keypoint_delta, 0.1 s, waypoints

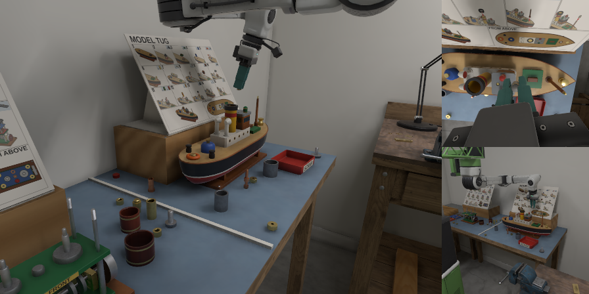R 64 112 974, -25 97 7, 30 1 95, 13. Base. Camera 376, 1 32 95, 100 -3 0

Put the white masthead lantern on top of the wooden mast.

R541498550503501509501500500 B500500500
